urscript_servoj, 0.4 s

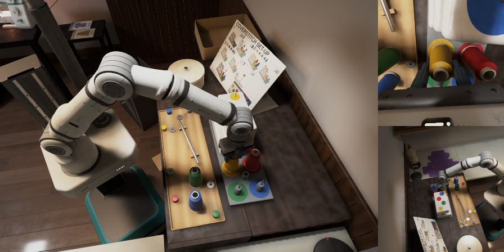R joints -52 41 83 0 56 -111, 442 488 984, 0 0 -100, 29 96 0, 45. Torso joints 537. Base. Camera 721 135 1762, -52 31 -80, 57 82 -5
servoj([-0.9058, 0.7164, 1.4504, 0.0036, 0.9730, -1.9428])
rq_move(152)
set_torso([0.537])
set_base([0.000, 0.000, 0.0000])

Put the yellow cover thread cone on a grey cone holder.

servoj([-0.9057, 0.7359, 1.4572, 0.0036, 0.9459, -1.9430])
rq_move(117)
